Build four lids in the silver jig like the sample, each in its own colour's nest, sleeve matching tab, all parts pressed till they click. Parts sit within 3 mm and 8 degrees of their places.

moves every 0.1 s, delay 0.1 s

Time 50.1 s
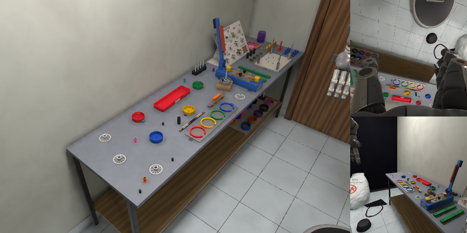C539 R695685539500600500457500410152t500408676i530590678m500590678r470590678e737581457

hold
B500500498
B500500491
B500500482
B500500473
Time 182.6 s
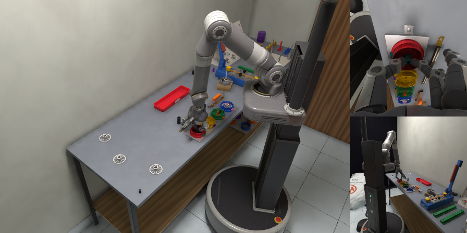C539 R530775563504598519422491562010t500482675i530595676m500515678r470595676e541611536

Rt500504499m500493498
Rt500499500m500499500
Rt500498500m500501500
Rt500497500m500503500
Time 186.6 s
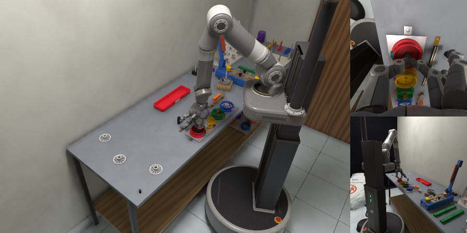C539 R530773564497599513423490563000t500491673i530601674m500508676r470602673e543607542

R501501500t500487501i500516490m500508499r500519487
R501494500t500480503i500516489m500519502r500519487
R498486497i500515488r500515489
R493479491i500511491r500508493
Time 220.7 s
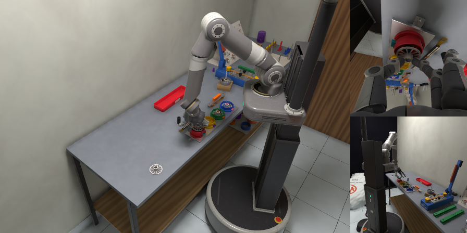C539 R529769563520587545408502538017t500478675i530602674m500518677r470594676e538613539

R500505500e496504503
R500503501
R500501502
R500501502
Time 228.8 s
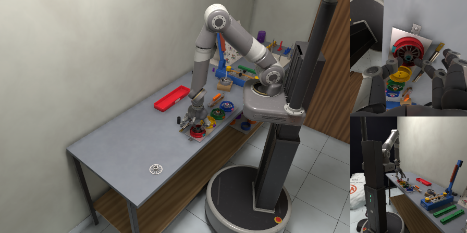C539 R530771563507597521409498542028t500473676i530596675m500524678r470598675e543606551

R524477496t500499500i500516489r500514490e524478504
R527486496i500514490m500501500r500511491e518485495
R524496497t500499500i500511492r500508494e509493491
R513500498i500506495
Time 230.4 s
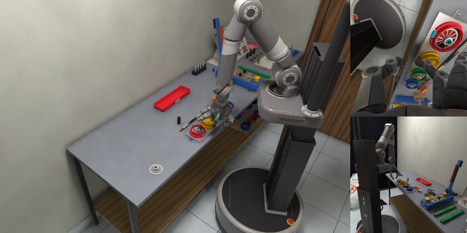C539 R565761558508597521409498542032t500471676i530622659m500526678r470623659e576597547

B436500500
B436500499
B439500499
B444500500
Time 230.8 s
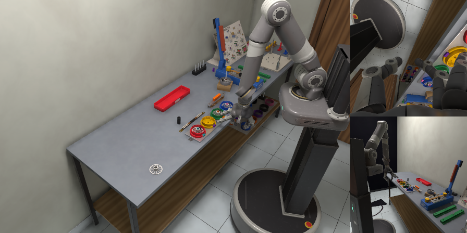C539 R596761552508597521409498542032t500471676i530622659m500526678r470623659e611597541

B451500500
B459500500
B468500500
B479500500
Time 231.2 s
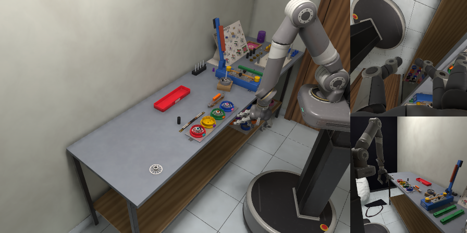C539 R617761549507597521409498542032t500471676i530622659m500526678r470623659e629597537

B490500499
B500500496
B508500488
B514500477
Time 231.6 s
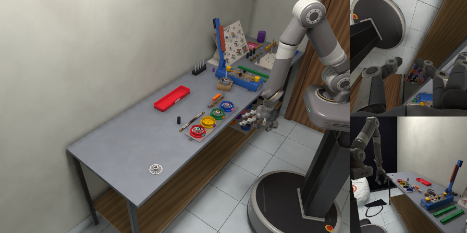C539 R620761549508597521410498543032t500471676i530622659m500526678r470623659e631597538

B519499466
B525499456
B531499449
B535498441
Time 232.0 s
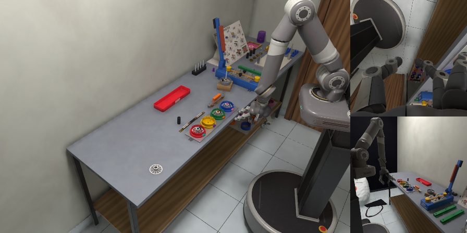C539 R614761559510597520414498551032t500471676i530622659m500526678r470623659e624597547

R500500501 B538498433
R501500502 B541497430
B543497426
B544497425
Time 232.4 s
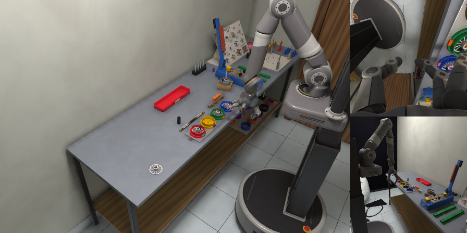C539 R604761585514597517429498570032t500471676i530622659m500526678r470623659e609597574

B544497424
B543497425
B542497428
R500500500 B539497433
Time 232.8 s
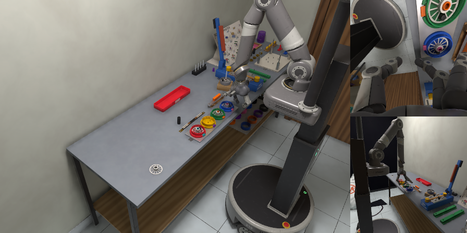C539 R599761614518597513447498585032t500471676i530622659m500526678r470623659e602597601

B536497439
B532498447
B527498456
B521499464
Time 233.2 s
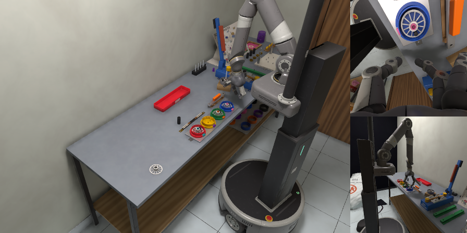C539 R600762636520597510463498593032t500471676i530622659m500526678r470623659e601597622

B515499474
B509499484
R499499498
hold
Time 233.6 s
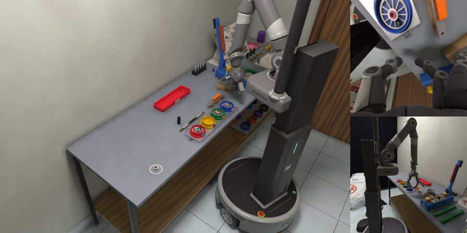C539 R602761645521597508470498595032t500471676i530622659m500526678r470623659e601597629

hold
R501500501
hold
hold
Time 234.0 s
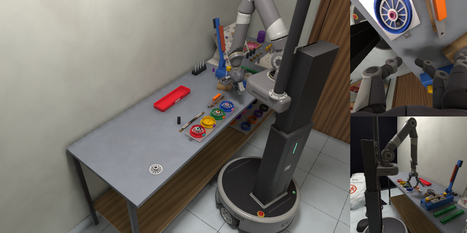C539 R602761644521597509470498595032t500471676i530622659m500526678r470623659e601597629

hold
Rt500502500i500502498m500498500r500501499 B500500500
Ri500494505r500494505
hold
Ri500494505r500494505
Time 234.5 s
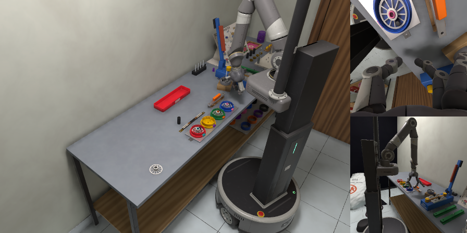C539 R602761644521597508470498595029t500473676i530618663m500525678r470619662e601597629

Ri500494504r500494504
Ri500494504r500494504
Ri500494504r500494504
Ri500494504r500494504
Ri500494504r500494504
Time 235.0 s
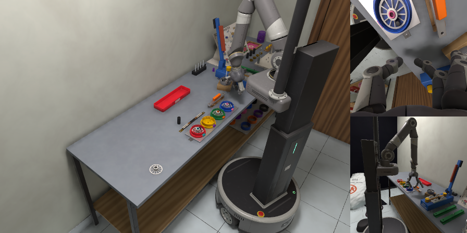C539 R602761644521597509470498595028t500473676i530608670m500525678r470608670e601597629

Ri500494504r500494504
Ri500493504r500493504
Ri500493504r500493504
R499500501i500493504r500493504
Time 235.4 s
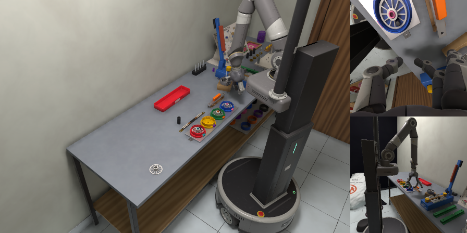C539 R602761644521597509470498595028t500473676i530600675m500525678r470600675e601597629

R490499506501499499500i500493503r500493503
R479498513502498497500i500493503r500493503
R468497521503497496500i500493503r500493503
R460495528505497496500i500493503r500493503
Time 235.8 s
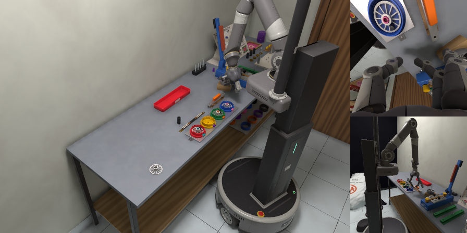C539 R593760650524596512467496594028t500473676i530592679m500525678r470592679e599598630

R459494537506499497500i500493503r500493503
R462494545506502498500i500493503r500493503
R468494552505507498500i500493503r500493503
R473494556504510499500i500493502r500493502e495519521
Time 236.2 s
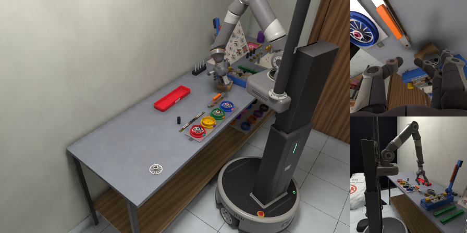C539 R576758669529594518471490595028t500473676i530584682m500524678r470584682e594604634

R476495558504512500500r500493502e497521524
R479496559504514500500r500493502
R480497559503514500500i500496501r500493502
R480498558503513500500i500495501r500493502
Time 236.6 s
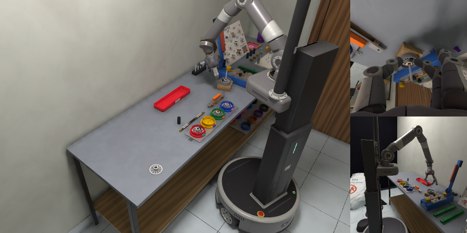C539 R566756695533593516491487599028t500473676i530578684m500524678r470576684e592615645

R482498555503512500500r500493502
R484499549503510500500i500496501r500493502
R487499538503507500500i500497501r500493502
R491499527503505501500i500497501r500493501
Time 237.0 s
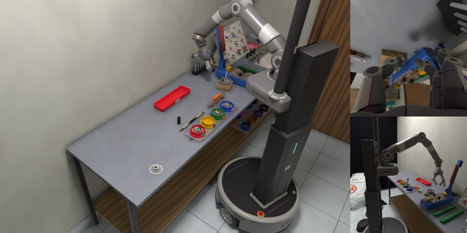C539 R559755716536592513507484598028t500473676i530573685m500525678r470568687e588629653

R496499514i500498500r500493501
R499500504501500500500r500493501
R500500500r500493501
Ri500498500r500493501
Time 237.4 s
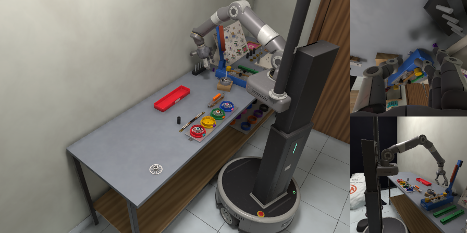C539 R558755720536592513509482598028t500473676i530571685m500525678r470561688e587632654

Rr500493501
Ri500497500r500493501
Ri500497500r500493500
Rr500493500
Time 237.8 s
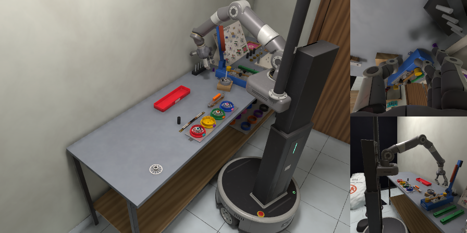C539 R558755720536592514509482598028t500473676i530568685m500525678r470552689e587632654

Ri500497500r500493500
Ri500497500r500493500
R500500501i500493500r500479498
R502502508500501501500i500493500r500479498
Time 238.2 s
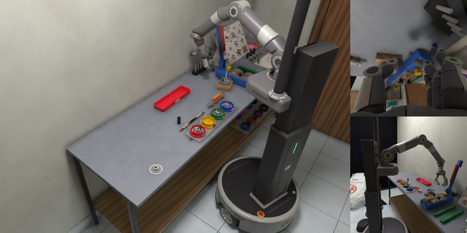C539 R558755720536592514509482598028t500473676i530564685m500525678r470544689e587632654

R504503516500502501500i500493499r500479497
R505504520500502500500i500494499r500479495
R505504521500502500500i500494499r500480495
R505505520500502501500i500493499r500480494
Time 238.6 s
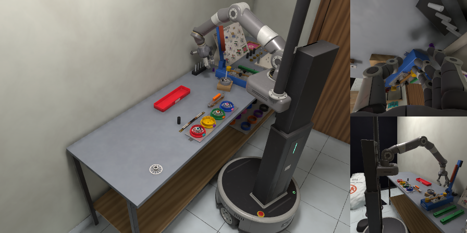C539 R559757728536592512512482598028t500473676i530555684m500525678r470514684e588637658

R506505521500502501500i500493499r500482493
R506505521500502501500i500494498r500487494
R506506520i500494498r500491494
R506506520500501501500i500494498r500494495
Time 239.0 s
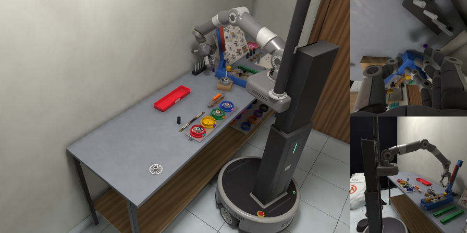C539 R562759737535593511515483597028t500473676i530547682m500525678r470496677e589645662

R507507519i500494498r500495495
R507508519i500494498r500495495
R507509518i500494497r500495495
R508509518500499501500i500495498r500495495
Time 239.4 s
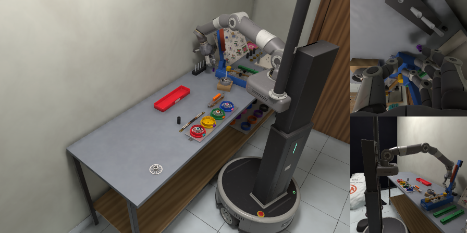C539 R565763746535593510516484597028t500473676i530539680m500525678r470490670e591654666

R508510517r500495495
R508512516500498501500r500496495
R508514515501496501500r500497495
R509514513501496500500r500497495
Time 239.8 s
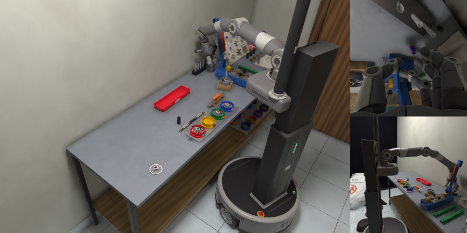C539 R569768753533594511513484598028t500473676i530537679m500525678r470484664e593663669

R510514511500496500500r500497495
R510515509500495500500r500497494
R509512507500496501500r500497494
R505506504r500497494
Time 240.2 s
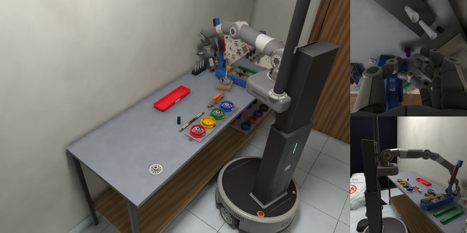C539 R572774757533594513507484599028t500473676i530537679m500525678r470481658e595668670

R501501501501499500500r500498494
R500500500r500498494
R500500500500500500500r500498494
Rr500498494
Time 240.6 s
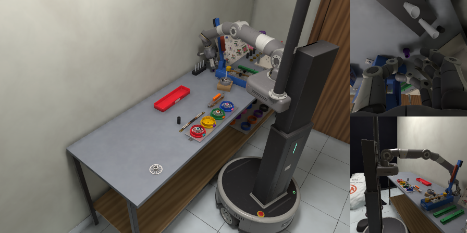C539 R573775758532594514506484599028t500473676i530537679m500525678r470478650e596668671

Rr500498494
Rr500499494
Rr500499494
Rr500499494
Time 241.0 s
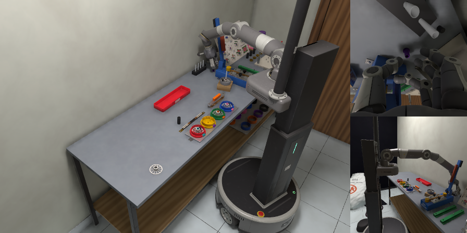C539 R573775758532594513506484599028t500473676i530537679m500525678r470475640e596668671

Rr500499494
R500501499r500500498
R500506499r500500498
R499512500r500500498
R499514500
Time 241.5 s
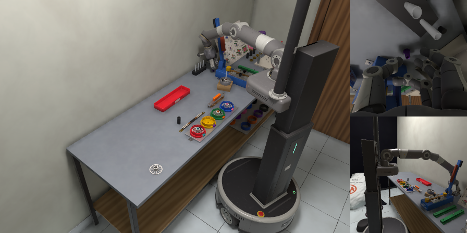C539 R573777758532594513506484599028t500473676i530537679m500525678r470475637e596669671

R500512500r500500498
R500507500r500500498
R500503500
Rr500500498
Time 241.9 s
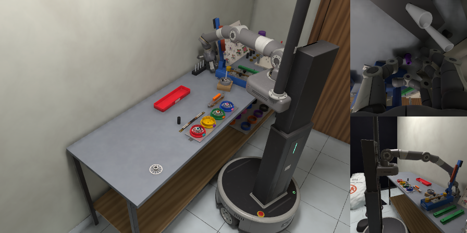C539 R573781758532594513506484599028t500473676i530537679m500525678r470475634e596675671

R500500500r500500498
hold
Rr500500498
Rt500502501m500498500
Rm500495498r500500498
Rt500502501
Rt500503501m500495498r500500498
Rt500503500m500495498
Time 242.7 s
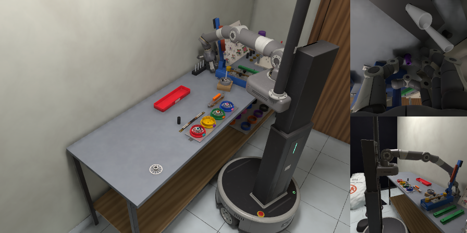C539 R573781758532594513506484599022t500475677i530537679m500520676r470475630e596675671

Rt500504500r500500498
Rt500505500m500496499
Rm500497500r500500498
Rt500505500m500497500
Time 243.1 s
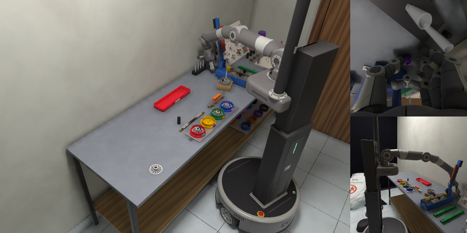C539 R573781758532594513506484599015t500478677i530537679m500516675r470475628e596674671

Rt500505499m500496499r500500498
Rt500506499
Rt500508498
Rt500508497r500500499
